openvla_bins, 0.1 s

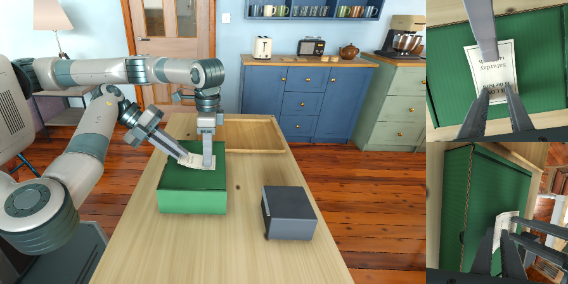R -96 40 709, 74 60 31, 67 -63 -39, 13. L -16 52 711, -1 87 50, 4 -50 87, 30. Base. Camera 497, 1 -87 -50

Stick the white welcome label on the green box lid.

127 128 128 128 128 128 26 128 127 128 128 128 128 60 128 128 128
